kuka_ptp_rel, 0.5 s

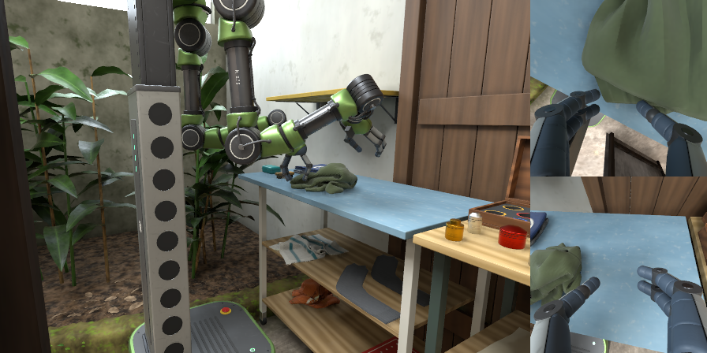R joints 38 -4 124 65 -115 54, 476 -314 978, 68 18 -71, 25 -97 0, 51, tips 0 -35 145, 12 34 146, -12 34 147. L joints -31 -8 115 20 -68 152, 404 -19 848, 4 -6 -100, 52 -85 7, 50, tips 0 33 145, 12 -34 147, -12 -34 147. Torso joints 634. Base. Camera -284 -1055 1073, 46 87 -18, 88 -47 0

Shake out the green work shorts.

R: GRIP(52.3)
L: PTP_REL {A1 0.00, A2 -0.18, A3 -0.94, A4 0.17, A5 1.05, A6 -0.43}
L: GRIP(52.4)
